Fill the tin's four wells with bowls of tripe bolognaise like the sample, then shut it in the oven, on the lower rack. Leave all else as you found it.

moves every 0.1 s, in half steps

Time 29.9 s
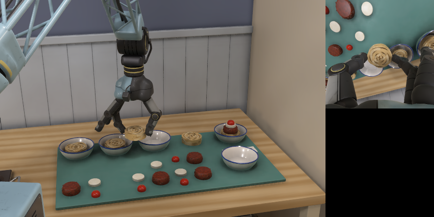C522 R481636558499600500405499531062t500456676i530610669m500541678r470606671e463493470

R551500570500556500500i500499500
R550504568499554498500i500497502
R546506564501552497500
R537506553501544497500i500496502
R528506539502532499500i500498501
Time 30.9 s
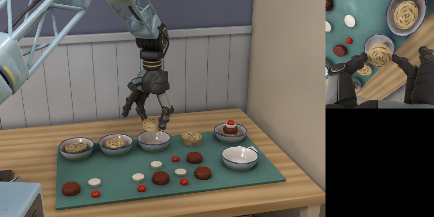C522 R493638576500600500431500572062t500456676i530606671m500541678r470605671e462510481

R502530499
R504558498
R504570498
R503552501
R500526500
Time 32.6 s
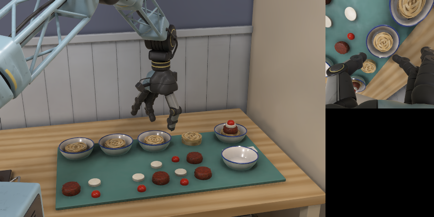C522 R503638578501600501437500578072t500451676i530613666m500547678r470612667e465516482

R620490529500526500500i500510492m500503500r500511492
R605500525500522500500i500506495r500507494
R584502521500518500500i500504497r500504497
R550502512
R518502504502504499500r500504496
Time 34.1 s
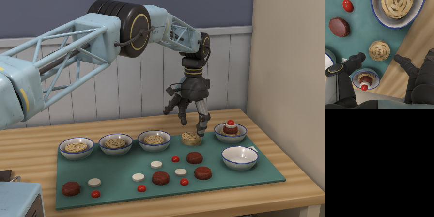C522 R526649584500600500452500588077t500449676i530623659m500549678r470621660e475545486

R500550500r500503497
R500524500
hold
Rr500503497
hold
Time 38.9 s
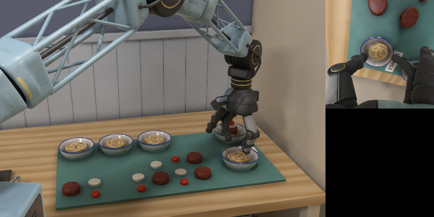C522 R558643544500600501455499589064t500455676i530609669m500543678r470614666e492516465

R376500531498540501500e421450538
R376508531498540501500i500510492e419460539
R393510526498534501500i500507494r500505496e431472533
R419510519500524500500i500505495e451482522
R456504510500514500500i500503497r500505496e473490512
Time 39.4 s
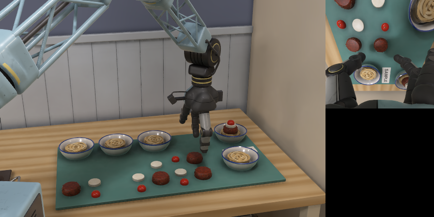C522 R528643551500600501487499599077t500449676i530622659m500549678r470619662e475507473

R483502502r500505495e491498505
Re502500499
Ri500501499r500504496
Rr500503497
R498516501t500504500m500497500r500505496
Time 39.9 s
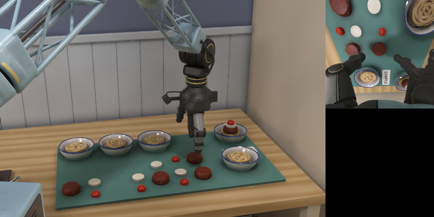C522 R526643551500600501489499599077t500449676i530624657m500549678r470620661e474506473

R499544498t500505500m500495500
R499564498t500505500
R499560498t500505500m500495500
R500540500500500500500t500501500m500498500
R499518498t500505500i500497503m500492499r500500499
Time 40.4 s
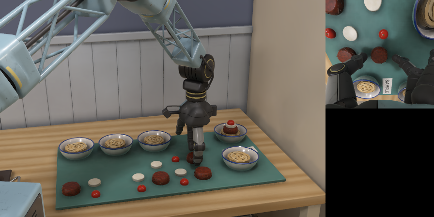C522 R526655551500600500489500599066t500454676i530625657m500544678r470623659e475513476

Rt500502500i500501500m500497500r500502498
Rt500504499i500499501m500494499r500501499
Rt500501500i500501499m500501500r500503497
Rt500501500m500499500r500504496
Rt500504500m500496500r500504496
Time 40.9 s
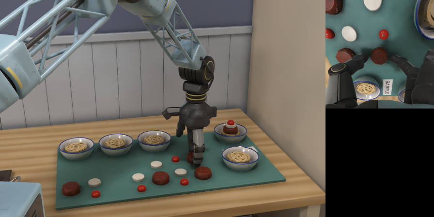C522 R526656551500600500489500599058t500457676i530622659m500539678r470620661e476514476

Rt500505500
Rm500496500
Rt500505500m500496500
Rt500505500m500496500
Rm500496500
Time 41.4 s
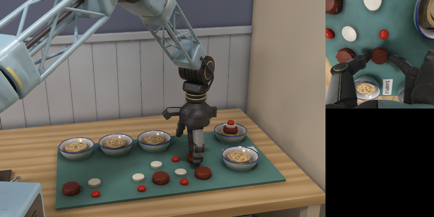C522 R526656551500600500489500599046t500463676i530622659m500533678r470620661e476514476

Rt500505500m500496500
Rm500496500
Rt500501500i500502498m500498500r500504496
R500496500t500503499i500499501m500495498r500501499
R502478499i500496503r500498502
R508454498t500504499i500495504m500494499r500497502
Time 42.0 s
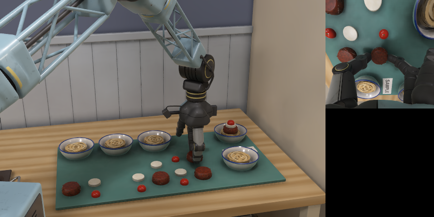C522 R526655551500600500489500599041t500466676i530620661m500530677r470618663e475513476

R519424497i500495504r500497502
R535410493i500493505
R567424485r500494504
R599452476
R617480473i500495503r500494504
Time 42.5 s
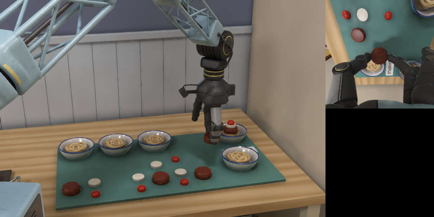C522 R542637547500600500489500599040t500466676i530612667m500530678r470611668e479507469

R616494474r500495503
R595500478i500495503r500496503
R573500483
R539500493
R514500497r500500499
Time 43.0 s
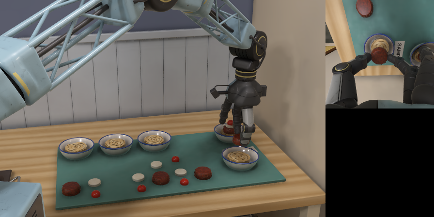C522 R560637543500600500489500599040t500466676i530606670m500530678r470607671e491516466

hold
hold
Rr500499501
R500514500
R500544500
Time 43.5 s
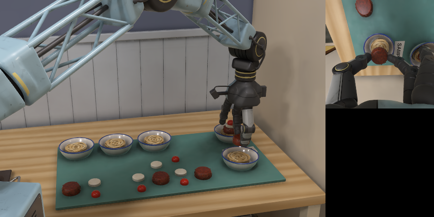C522 R560638543500600500489500599040t500466676i530606671m500530678r470606671e491516466

R501564497
R501562497
R501538497
R500518500
hold
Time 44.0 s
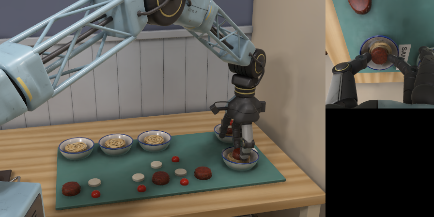C522 R561649543500600500489500599040t500466676i530606671m500530678r470605671e493523468

hold
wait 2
Rm500496499
R499496498t500501500m500499500
Rt500499500m500501500
R497490499
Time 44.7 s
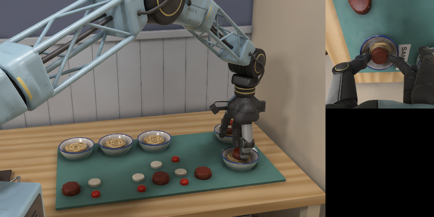C522 R560649543500600500489500599041t500466676i530606671m500531678r470605671e493523468

R494470497t500499500m500501500
R483450493t500498500m500501500
R451454476t500495500i500508495m500505500r500509494
R418474458t500492500i500513491m500509500r500514490
R396494447t500493500i500514490m500508500r500515489
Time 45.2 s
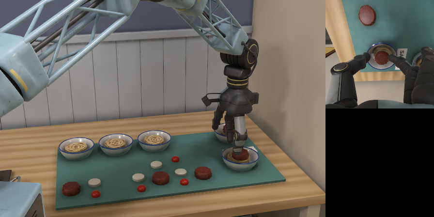C522 R552641539500600501489499599051t500461676i530613666m500535678r470612667e487509465

R391502445i500510492r500511492
R403508450i500506495r500507495
R422508460i500504497m500501500
R455504476m500501500r500501499
R484502491i500501499r500502498
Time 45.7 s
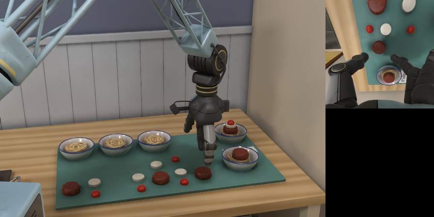C522 R530642527501600501489499599060t500457676i530624658m500540678r470623659e477493461

hold
Ri500502498
hold
R498506501
R500526500
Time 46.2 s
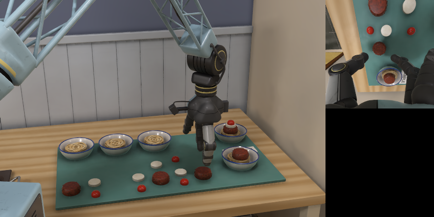C522 R530642527500600500489500599060t500457676i530623659m500541678r470623659e478494461

R499544498
R499556498
R499552498
R499544498
R500528500
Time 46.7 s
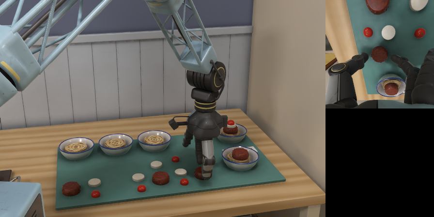C522 R530654527500600500489500599060t500457676i530623659m500541678r470623659e481501465

R500514500
hold
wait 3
Rt500503500i500502498m500497500r500502498
Rt500505500m500495500
Rm500495500
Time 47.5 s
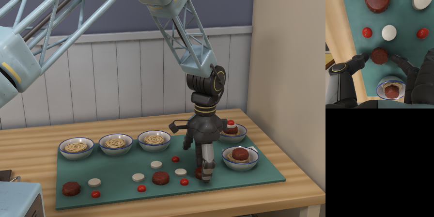C522 R530656527500600500489500599058t500458676i530622659m500540678r470622659e481502465

Rt500505500m500495500
Rt500505500m500495500
Rt500505500m500495500
Rt500505500m500495500
Rt500505500m500495500
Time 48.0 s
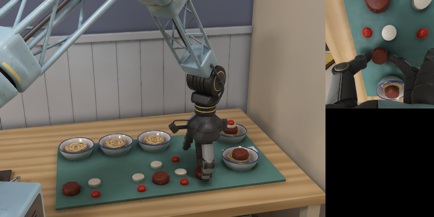C522 R530656527500600500489500599043t500466676i530622660m500532678r470622660e481502465

Rt500501500m500497499
Rt500503499i500499500m500494498r500499500
R498492501i500497503r500496503
R497470504t500505499i500496503m500493499r500496503
R493444508i500497502r500498501
R486418517i500497502
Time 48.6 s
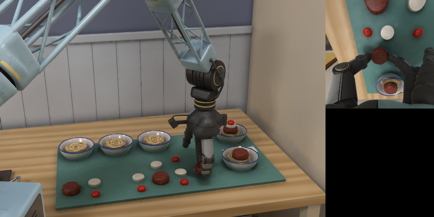C522 R530651528500600500489500599041t500466676i530616664m500530678r470612667e479498464

R475412534i500494504r500502499
R455428563i500494504
R437456589i500494504
R424480604i500495503m500494498
R424490607
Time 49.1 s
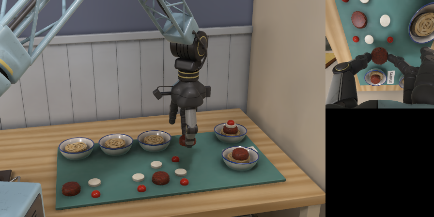C522 R517636544500600500489500599040t500467676i530609669m500530678r470614666e469494468

R423496605i500497502r500499500e448538555
R424500604
R427504601r500498501
R437506589r500495503
R449506573r500494504
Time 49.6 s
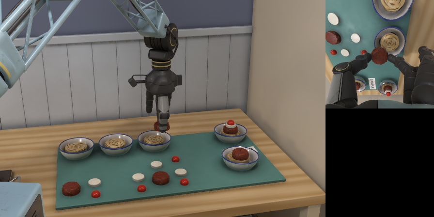C522 R499636569500600500489500599040t500467676i530606671m500530678r470611667e457505481

R461506550
R480502527
hold
hold
hold
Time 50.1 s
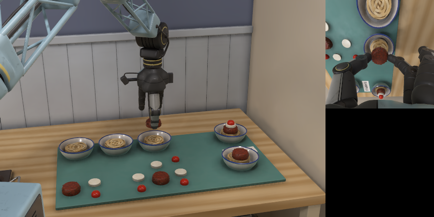C522 R494637576500600500489500599040t500467676i530606671m500530678r470606671e455509484

R505528497
R508556498
R508570498
R504554500
R501528497
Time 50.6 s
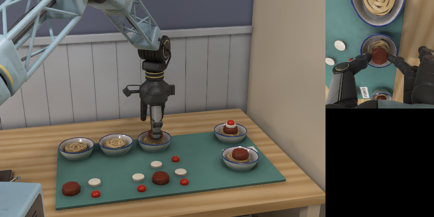C522 R495648576500600500489500599040t500467676i530606671m500530678r470606671e457516486

hold
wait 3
Rt500503499m500495499r500499500
R500498500t500501500m500498500
R500496500t500499500m500501500r500501500
R500492500r500501500
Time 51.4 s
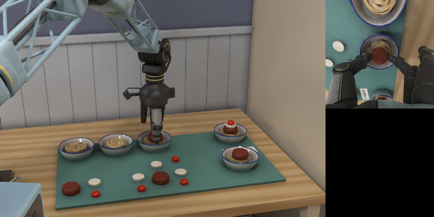C522 R495649576500600500489500599042t500466676i530606671m500531678r470606671e457517486

R500472496t500499500m500501500
R500452487t500499500m500501500
R503448451t500496500i500507495m500504500r500506496
R505462413t500493500i500513491m500507500r500512491
R508478384t500492500i500514490m500508500r500513490
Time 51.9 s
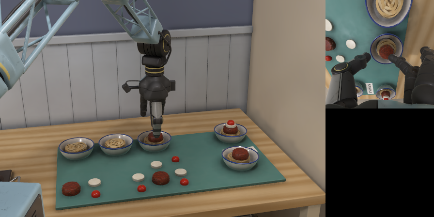C522 R496640567500600501489499599049t500463676i530612667m500535678r470612667e456504480

R508486375i500511491r500511491
R507498374i500507494r500507494
R507506374r500505496
R507514378i500503498
R506520390
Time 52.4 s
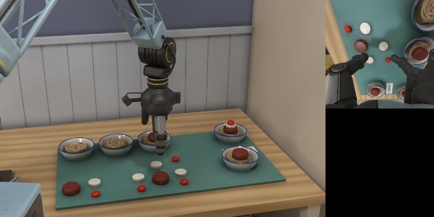C522 R498639539500600501489499599060t500457676i530624658m500541678r470624657e459486466

R504522411
R504520432
R502512462
hold
hold
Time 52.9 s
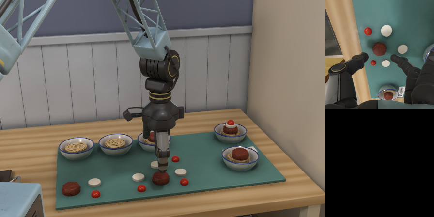C522 R499643521500600501489499599060t500457676i530625657m500541678r470625657e462482461

hold
hold
R499528498
R497556499
R497568499
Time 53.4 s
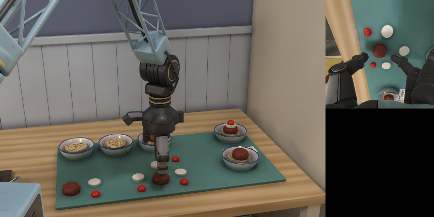C522 R499649521500600500489500599060t500457676i530625657m500541678r470625657e463486463

R499552498
R498528496
hold
hold
hold
R500500500t500504500m500496500
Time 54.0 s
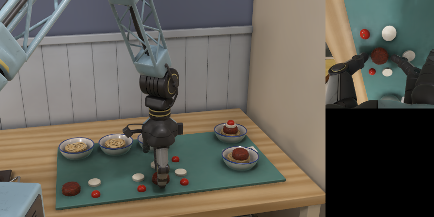C522 R498656521500600500489500599060t500457676i530625657m500541678r470625657e465490466

Rt500505500m500495500
Rt500505500m500495500
Rt500505500m500495500
Rt500505500m500494500
Rt500505500m500494500
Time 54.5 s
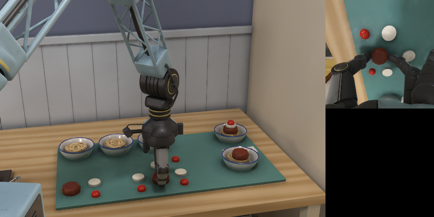C522 R498656521500600500489500599045t500464676i530625657m500532678r470625657e465490466

Rt500505500m500494500
Rt500505500m500494500
Rt500503499i500499501m500496498r500499501
Rt500504499i500496504m500494498r500493506
R499488503i500493506m500494498
R497466504t500505499i500493506m500492499r500492506
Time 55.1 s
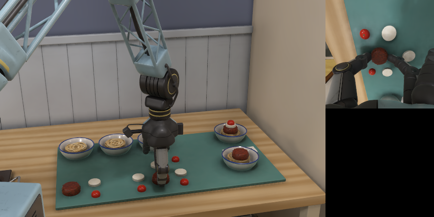C522 R498655521500600500489500599041t500466676i530621660m500530678r470620661e465490466

R492438511i500494505r500492506
R487414518i500495503r500492506
R472414540i500497502m500493498r500492505
R452432567i500498501r500494504
R432460593i500494504r500496502
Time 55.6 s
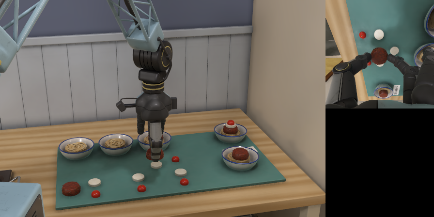C522 R493637529500600501489499599040t500466676i530614666m500529678r470608669e457481462

R424482604
R424494607
R424498604i500496502r500499501
R426500603e449542553
R429504600e451544552
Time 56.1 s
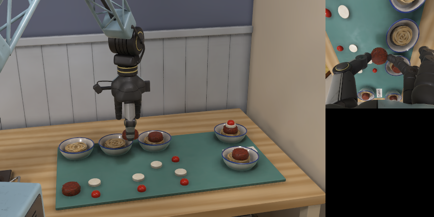C522 R474635555500600500489500599040t500466676i530606671m500529678r470606671e444488474

R438506588e460544544
R449506570e472538533
R467504545e484526520
R485502522
hold
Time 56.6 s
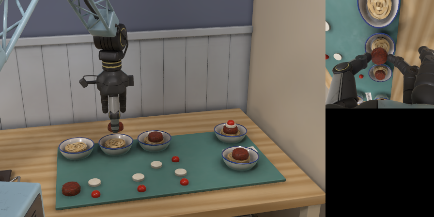C522 R462636570500600500489500599040t500466676i530606671m500529678r470605671e437497482

hold
R499500498
hold
hold
R502528499
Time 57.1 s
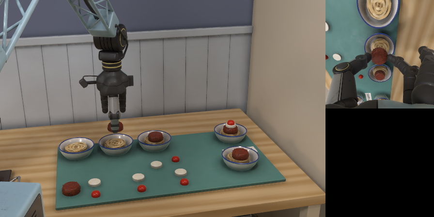C522 R462636570500600500489500599040t500466676i530606671m500529678r470605671e437497482

R503556501
R503570501
R504552503
R502528499
hold
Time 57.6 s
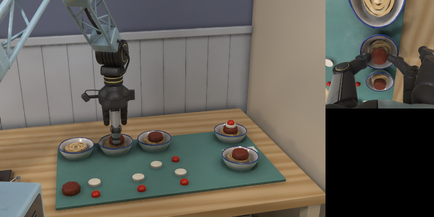C522 R463649571500600500489500599040t500466676i530606671m500529678r470605671e439504486

hold
hold
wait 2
R500498500t500503499m500497499
Rt500499500m500499500
R500496500m500501500
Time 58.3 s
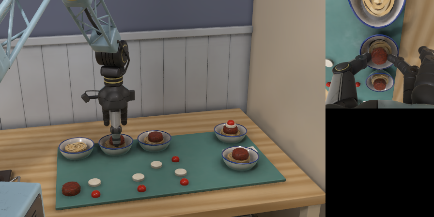C522 R463649571500600500489500599041t500465676i530606671m500530679r470605671e439504486

R499492498t500499500
R497468490t500499500m500501500
R489446476t500498500m500501500
R473446437t500495500i500507496m500506500r500507495
R454466398t500492500i500513492m500509500r500513491
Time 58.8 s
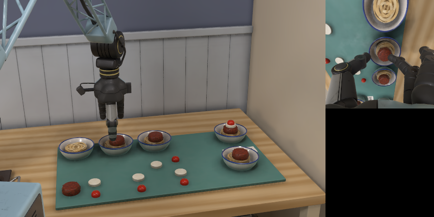C522 R460640562500600501489499599048t500462676i530610668m500534679r470609669e437495481

R442484372i500514490m500509500r500515490
R440490367i500510492r500511491
R439498365r500507494
R441504366i500503497
R443512369i500505496r500503498
